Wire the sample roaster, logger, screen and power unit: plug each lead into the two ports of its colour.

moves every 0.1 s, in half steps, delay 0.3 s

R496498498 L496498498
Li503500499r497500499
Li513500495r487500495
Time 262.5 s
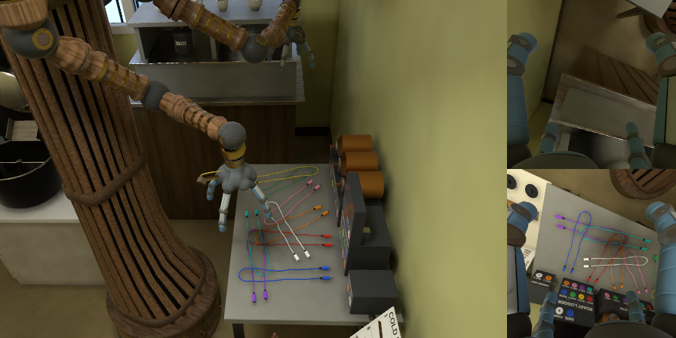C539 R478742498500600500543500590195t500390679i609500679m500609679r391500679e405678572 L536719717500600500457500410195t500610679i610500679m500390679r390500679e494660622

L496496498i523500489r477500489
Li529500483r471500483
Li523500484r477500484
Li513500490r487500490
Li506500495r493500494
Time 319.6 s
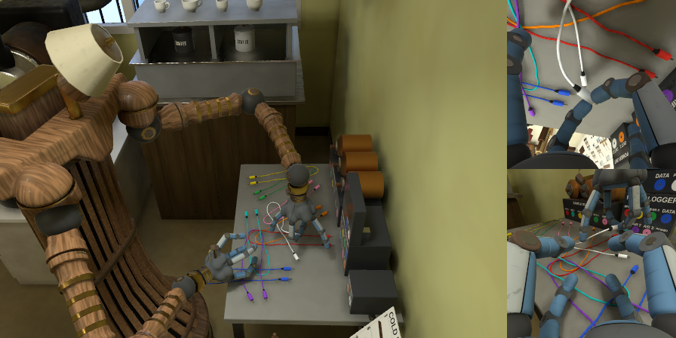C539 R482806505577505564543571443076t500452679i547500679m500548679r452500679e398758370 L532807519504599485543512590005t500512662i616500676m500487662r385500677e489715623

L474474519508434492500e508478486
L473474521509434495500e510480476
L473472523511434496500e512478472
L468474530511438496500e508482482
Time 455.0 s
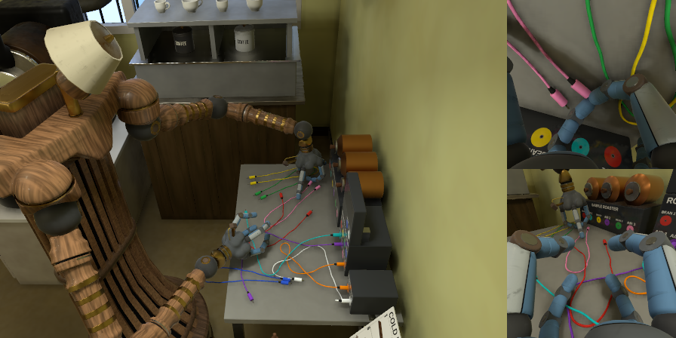C539 R494805532568506573548571449076t500452679i548500679m500548679r452500679e392787392 L557829622517598489417521552000t500509662i639500663m500493660r361500663e446746663

L491450490500502500500i492500505r508500505
L481438472502502501500i492500505r508500505
L471430451506504501500i491500505r509500505e510462507
L458436430510506502500t500488490i492500504m500517485r509500504e517462501
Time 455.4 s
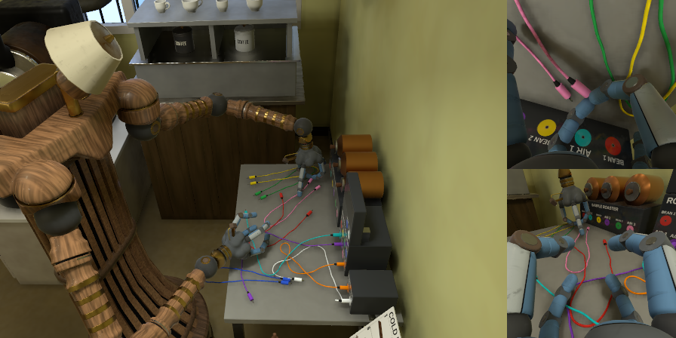C539 R494805532568506573548571449076t500452679i548500679m500548679r452500679e392787392 L557823622518598489417521551000t500509662i630500670m500493661r370500669e446742664

L450450415514508504500t500486487m500521481r507500503e525466493
L448458408514508504500t500483484i496500502m500524477e532468487
L446460407515510505500t500481482i497500501m500527473e542470479
L445462406515510505500t500479479m500529468e546470474
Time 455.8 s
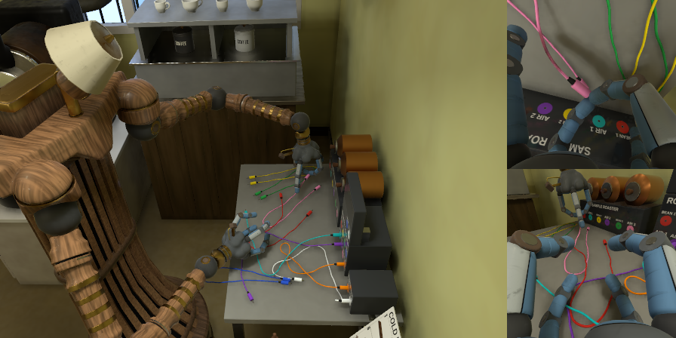C539 R494805532568506573548571449076t500452679i548500679m500548679r452500679e392787392 L551810613517598493418518555000t500509662i620500675m500493661r380500675e447735666

L446462407516510503500t500477476m500532464e554468465
L446462407514508502500e557470459
L445462406514508502500e559472454
L446470409512508503500e559478449
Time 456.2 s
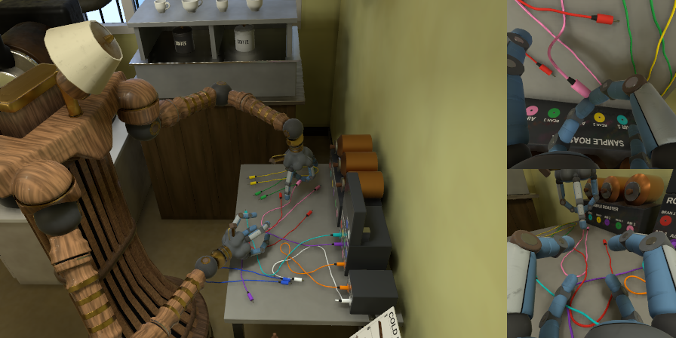C539 R494805532568506573548571449076t500452679i548500679m500548679r452500679e392787392 L540802593515599504422510562000t500509662i615500677m500493661r384500677e454728663

L451484416508506501500e552490451
L467504444504502502500
L483518473
L492516492t500478478m500531467r501500501
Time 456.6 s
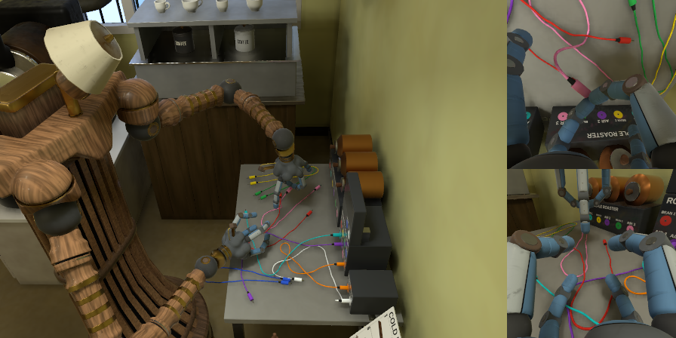C539 R494805532568506573548571449076t500452679i548500679m500548679r452500679e392787392 L529794574515598514426502567000t500509662i615500677m500493661r384500677e466722654

Lt500481482i496500502m500527473r505500502
Lt500484485i491500503m500523478r509500504
Lt500488489i492500503m500518484
R498498499t500503500i497500500m500497500r502500500 Lt500489490i498500501m500515486r502500501
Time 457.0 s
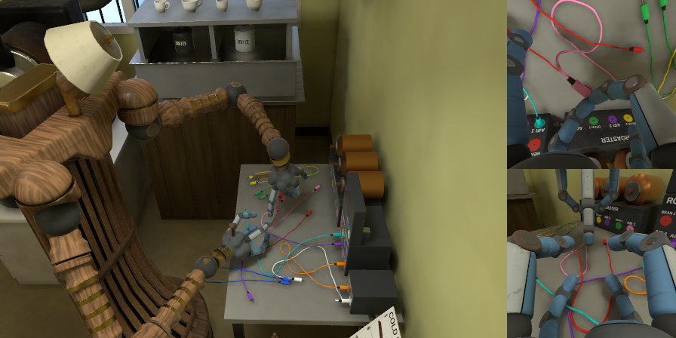C539 R494805532568506573548571449076t500452679i548500679m500548679r452500679e392787392 L524797566515598515426501568000t500509662i615500677m500493661r384500677e470723650

R502496505t500505500i495500500m500495500r504500500 Li504500499r497500499
R510496513t500505500m500495500r504500500 Li505500498r495500498
R520492524501498498500t500505500i495500500m500495500r504500500 Li504500498r495500498
R526490535t500505500i495500500m500495500r504500500
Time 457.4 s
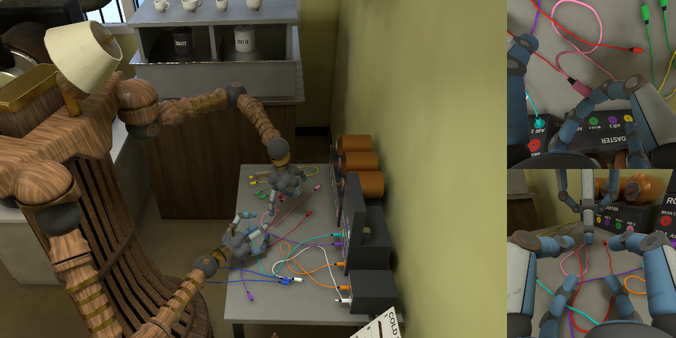C539 R494805532568506573548571449075t500453679i547500679m500548679r452500679e392787392 L524797566515598515426501568000t500509662i608500680m500493661r392500680e470723650

R533488540t500505500i495500500m500495500r504500500
R535486541501498498500t500505500i495500500m500495500r504500500 Li502500499r498500499
R536486542t500505500i495500500m500495500r504500500
R536486544t500505500i495500500m500495500r504500500e540504543
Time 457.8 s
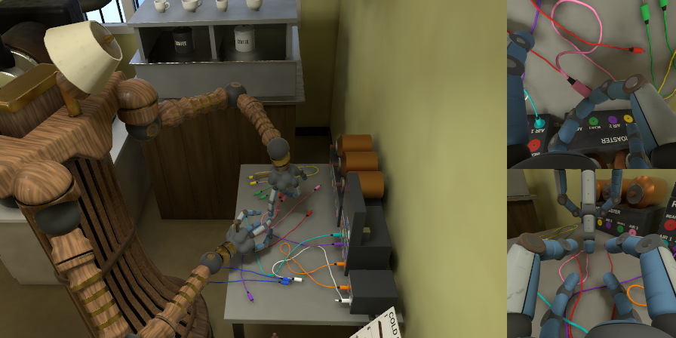C539 R499804537567505574549571450062t500459679i541500679m500541679r457500679e398787396 L524797566514598515426501568000t500509662i613500678m500493661r387500678e470723650

R534484543501500498500t500505500i495500500m500495500r504500500e540502543
R535486541t500505500i495500500m500495500r504500500
R534486538t500505500i495500500m500495500r504500500
R531486535t500505500i495500500m500495500r504500500
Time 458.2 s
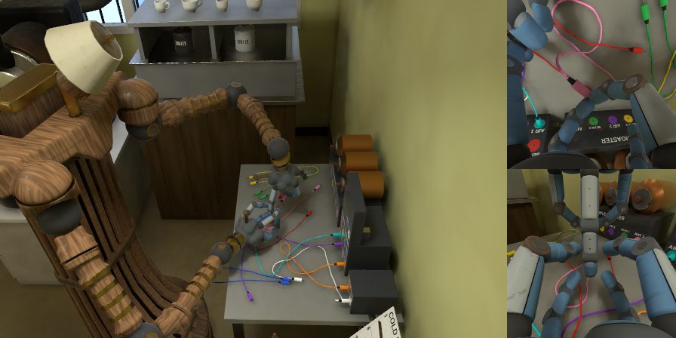C539 R507802547567505574550571450050t500466679i535500679m500536679r462500679e409786404 L524797566514598515426501568000t500509662i615500677m500493661r385500677e470723650

R523488527t500505500i495500500m500494500r505500500
R515492520t500505500i495500500m500494500r505500500
R511492516t500505500i495500500m500494500r505500500
R509494510t500505500i495500500m500494500r505500500
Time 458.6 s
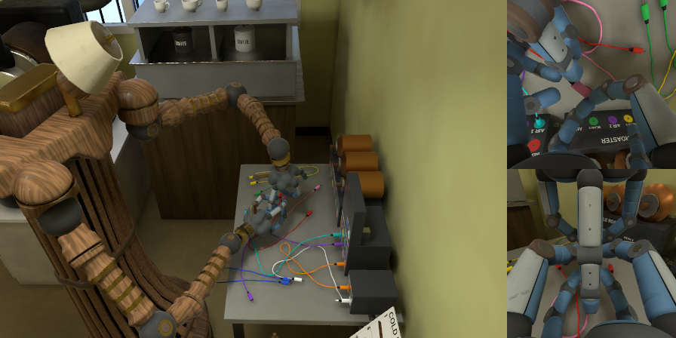C539 R515799556566504575551571451038t500472679i530500679m500530679r466500679e418784412 L524797566514598515426501568000t500509662i615500677m500493661r385500677e470723650

R505496504t500505500i494500500m500494500r505500500
R501496503t500506500i494500500m500494500r505500500
Rt500506500i494500500m500494500r505500500
Rt500501499i494500499m500494499r505500500
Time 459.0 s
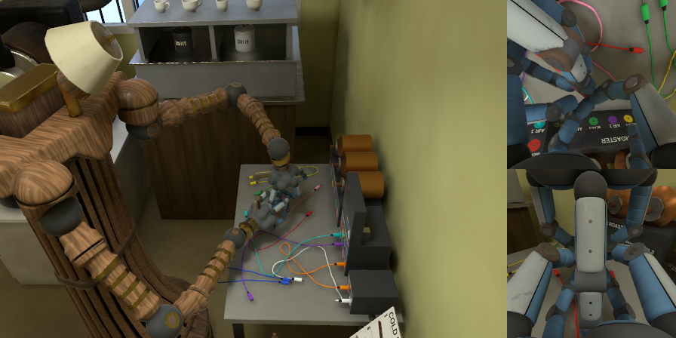C539 R519798560567504574551571451025t500478679i524500679m500523679r472500679e422783416 L524797566515598515426501568000t500509662i615500677m500493661r385500677e470723650

Ri494500499m500493499r505500500
Ri494500500m500494500r505500500
Ri499500500m500494500r505500500
Ri501500499m500500499r506500499
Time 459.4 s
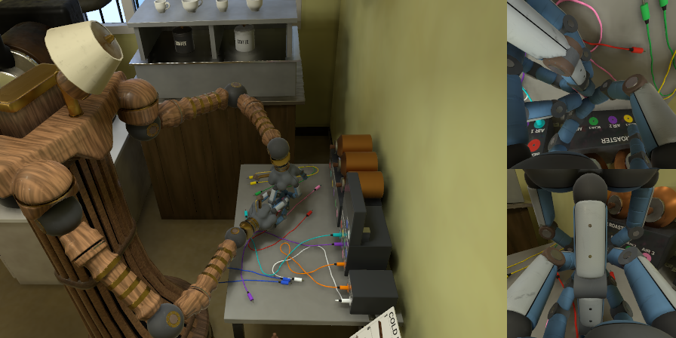C539 R519797560567504574551571451013t500483680i517500679m500516679r478500679e422783417 L524797566515598515426501568000t500509662i615500677m500493661r385500677e470723650

Ri501500499r506500500
Rr503500500
Rt500505498i490500496m500488495r507500496 Lt500492493m500512490
Rt500509495i483500491m500481491r513500491 Lt500497498m500504497
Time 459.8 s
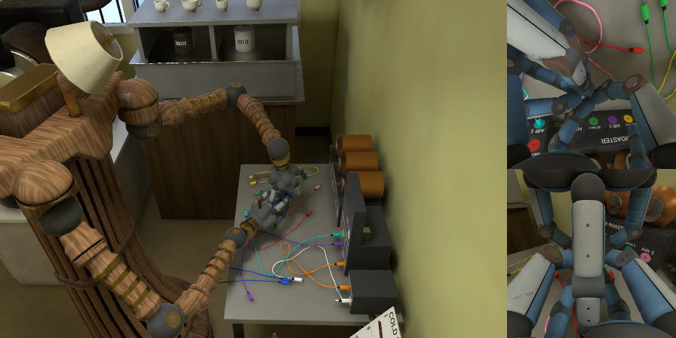C539 R519798560567504574551571451011t500481679i515500679m500513680r483500679e422783417 L524797566514598515426501568000t500509662i615500677m500493661r385500677e470723650

Rt500510494i483500490m500481490r514500490 L496498498t500501500m500499500
Ri484501491 Lt500502500
Rm501484491 Lt500504500i507500497m500495500r493500497
Rt500511495r514501492 Lt500509500i519500490m500490501r483500491
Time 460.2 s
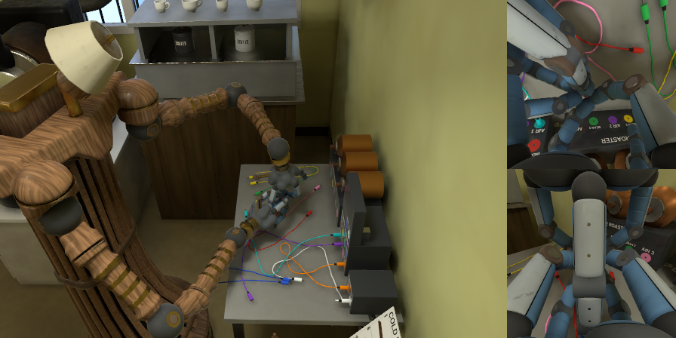C539 R519798560567504574551571451009t500482678i514500679m500511679r485500679e422783417 L524797566514598515426501568000t500509662i615500677m500493661r385500677e470723650

Rt500511494i484501490m501483490r515501491 Lt500510500i520500489m500488501r483500490
Ri483500490 Li519500487r484500490
Rm501482490 Li514500490m500495501r485500489
Rt500512493m501482489r516501490 Li506500495r488500491
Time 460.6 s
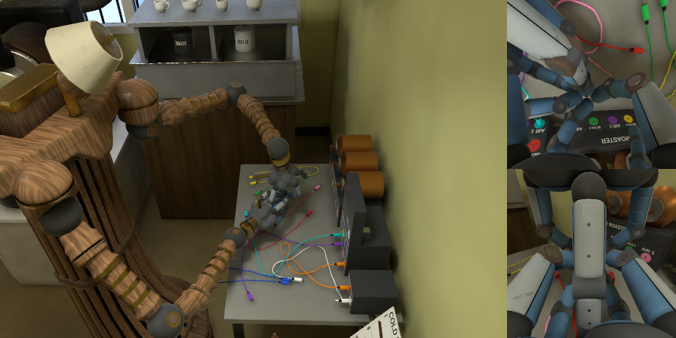C539 R519798560567504574551571451008t500482678i514500678m500511679r486499678e422783417 L524797566514598515426501568006t500514663i622500674m500488661r378500674e470723650

Ri481500489m501481488r517501490 Li508500494r492500493
Rt500514492i479500487m501479487r519501488 Li512500490
L498496499i513500489r498500498
L506494507i511500491
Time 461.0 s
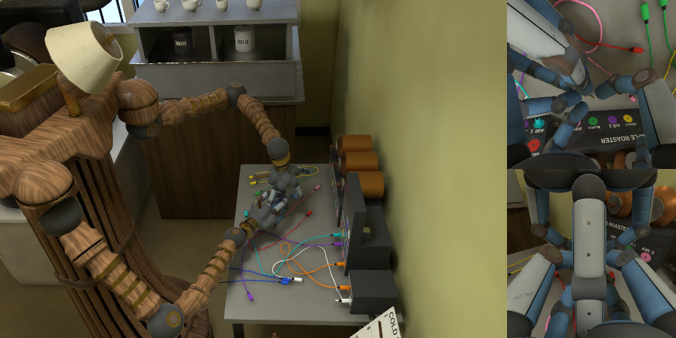C539 R519798560567504574550571450008t500483678i514500678m500510679r486499678e422782416 L524797566515598515426501568022t500521663i636500665m500480662r358500661e470723650

R499498502 L515490520i511500491
L534476538i510500491
R498498499 L549460554i508500492e488472517
R501498487500504500500 L548434551i500500499e491458516
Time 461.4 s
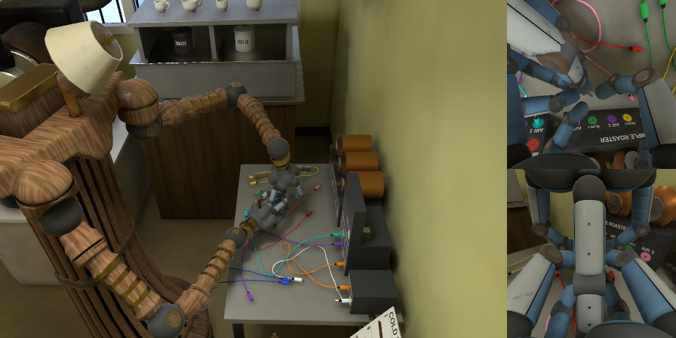C539 R519798560567505574550571450008t500483678i513500678m500510679r486499678e423782416 L525797567515598516426501568022t500521663i641500662m500479662r355500658e470723650

R507500473498510504500 L535414539i497500503e496452509
R517504451498520506500 L518400523e501446503
R528508431496528509500 L500398511e501448503
R532512420495532511500e509484489 L463414504e489458510
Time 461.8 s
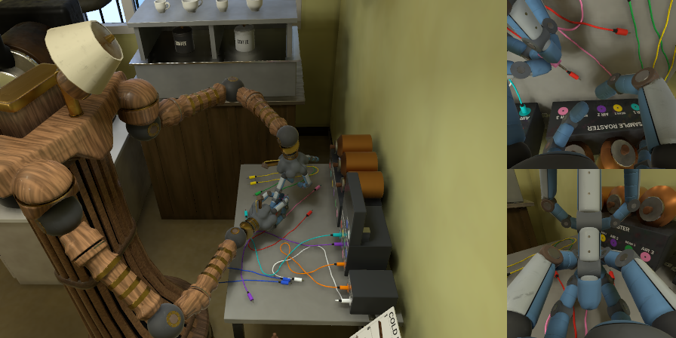C539 R519798560568505574550571450008t500483678i513500678m500510679r486499678e422782416 L535788577514598515426501568022t500521663i650500654m500479662r354500658e467717654

R535512415494536513500 L431444503i499500501e476472520
R535514415494536513500 L419494502496496505500
R535512413494538513500 L424540500492490509500
R537514414494538513500 L453580493487486514500
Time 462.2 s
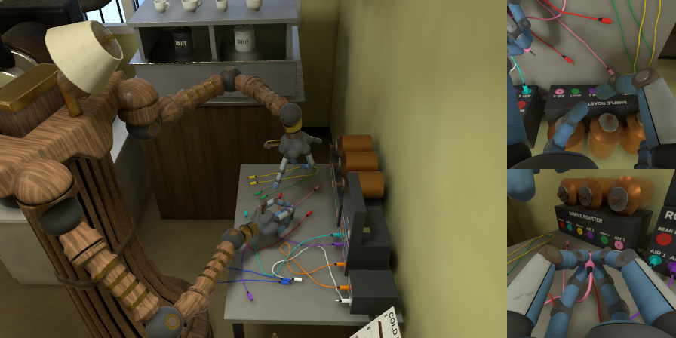C539 R526800546580511560535572440008t500483678i513500678m500510679r486499678e423779411 L534768581515598515426501568022t500521663i647500657m500479662r354500658e465706656

R539516414494538513500m500477485r520501487 L483600488485486515500e493576501
R546522418494538515500 L502604486483488514500e495576496
R550526426494538515500 L512596488486488512500e500570489
R553532447494536513500 L533566490
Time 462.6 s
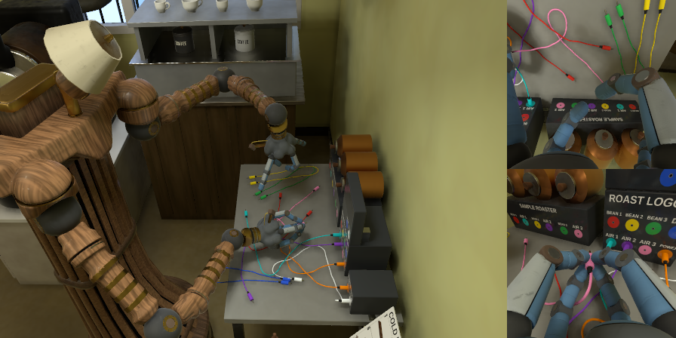C539 R534804526591521536510572431008t500483678i513500678m500510679r486499678e423776409 L520774580509599510422501563022t500521663i646500657m500479662r354500658e459713661

R556538467495532511500 L551534492497498501500
R542532483497524507500 L547516492
R526520496498516504500 L532508496
R509508500499508502500 L513500499
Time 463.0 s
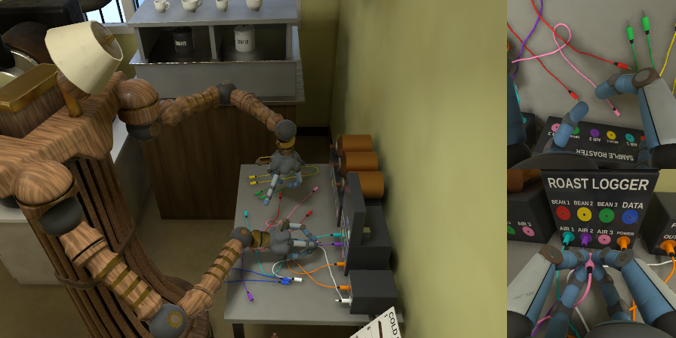C539 R546810510594532509484569429008t500483678i513500678m500510679r486499678e427776414 L523794578500600501418499557022t500521663i646500657m500479662r354500658e459727659

R500500500 L501496498
hold
hold
R507498499498500499500t500513493i480500488m500479487r519501489
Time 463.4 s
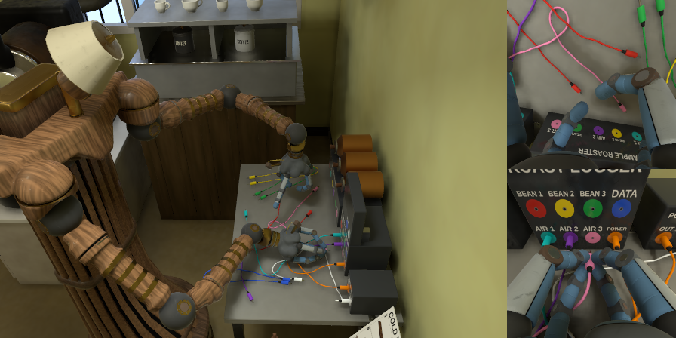C539 R553816508593536497472566431008t500483678i513500678m500510679r486499678e431777422 L532797577499600500417499556022t500521663i646500657m500479662r354500658e463728655

R516498498499500497500t500511493i482500489m500481488r516501490
R526498496500502496500t500510495i484500491m500483490r515501492
R534498493499502493500i485501491m500484490r514501492
R532500492t500509495i486501492m500485491r513501492
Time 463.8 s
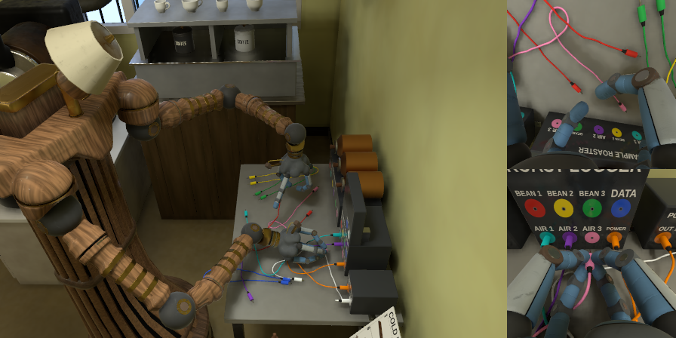C539 R554816507593536496472566430008t500483678i513500678m500510679r486499678e431776423 L531797577500600500417500557022t500521663i646500657m500479662r354500658e463728655

R524504495499500497500r512501493
R516506498t500509496i487500493m501486492
R510508498501500498500t500508496
R507506499i488500493
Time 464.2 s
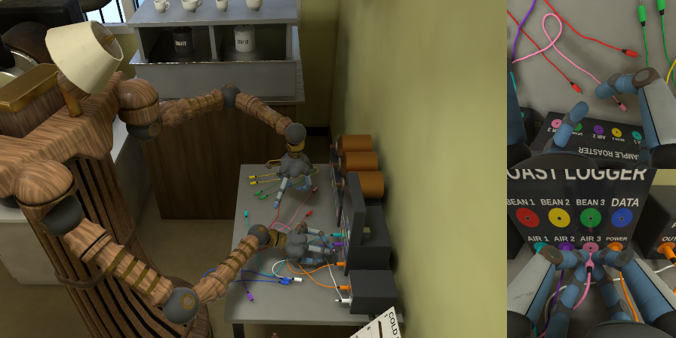C539 R561816506594532495474567430008t500482678i513500678m499510679r486499678e434775426 L532797577500600500417500557022t500521663i646500657m500479662r354500658e463728655

R507506499
R505504498r511501494
R503504497
R505504498
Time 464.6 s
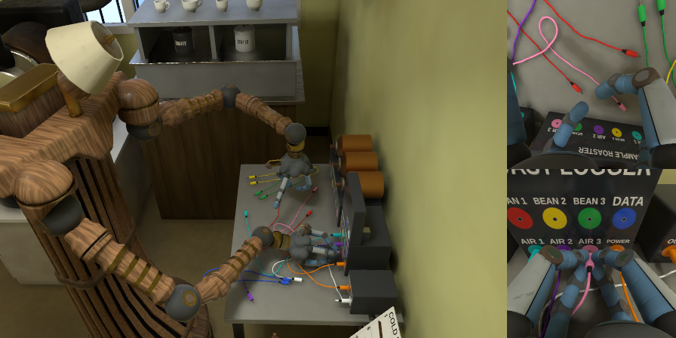C539 R564818506595532495474567430008t500482679i514499679m500510679r486499678e435775428 L531797577500600500417500557022t500521663i646500657m500479662r354500658e463728655

R505502498m500487493
R505504498
R506504496
R503504497
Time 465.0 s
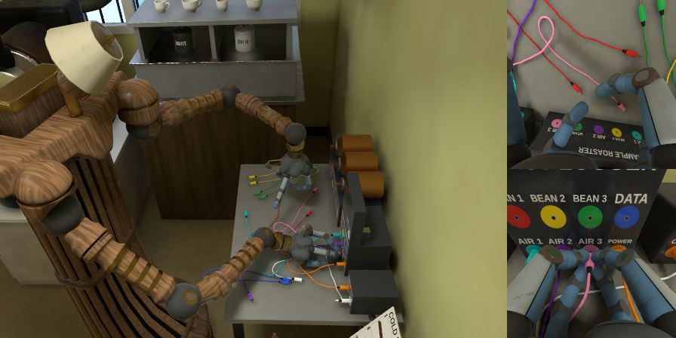C539 R565820506595531495474567430008t500482679i514499679m500510679r485499678e435775429 L531797577500600500417500557022t500521663i646500657m500479662r354500658e463728655

hold
hold
hold
hold
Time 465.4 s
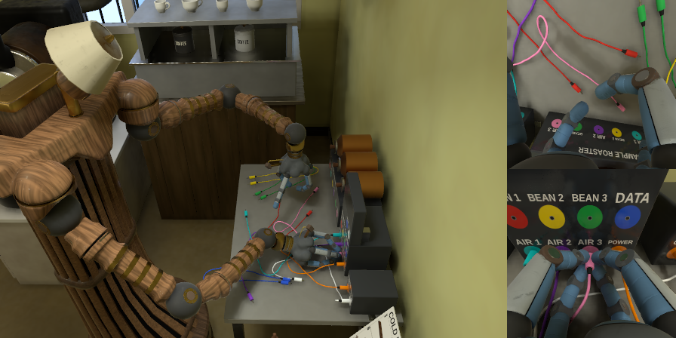C539 R566820506595531495475567430009t500482678i513500678m499511679r485499679e435775430 L531797577500600500417500557022t500521663i646500657m500479662r354500658e463728655

R503502499t500511494i483500490m501481488r517501490
R505502498t500523485i467500475m501464473r533501475
R506500496t500535473i452500455m501450452r548501456
R508502497t500537471i450500451m501448447r550501451
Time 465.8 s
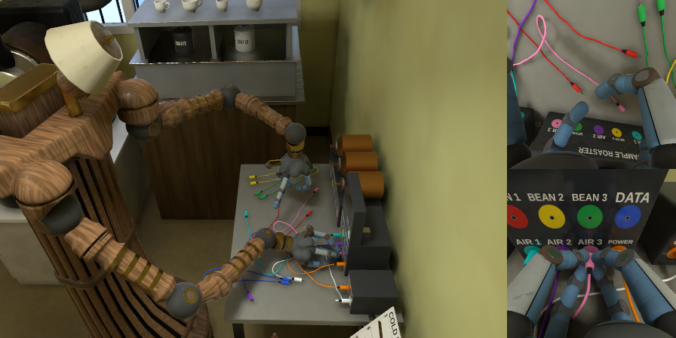C539 R566820506595531495475567430009t500482678i513500678m499511679r485499679e435775430 L531797577500600500417500557022t500521663i646500657m500479662r354500658e463728655

R512502497m501448447
R515504496
R519504497
R519504497
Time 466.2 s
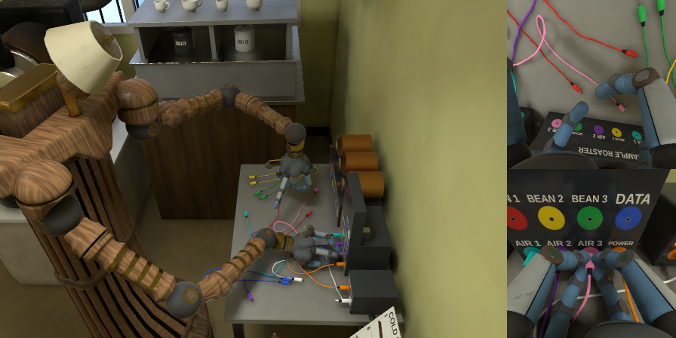C539 R567820506595531495475567430006t500484677i512501677m499510679r487500678e436775430 L531797577500600500417500556022t500521663i646500657m500479662r354500658e463728655

R519504495
R522504494
hold
hold
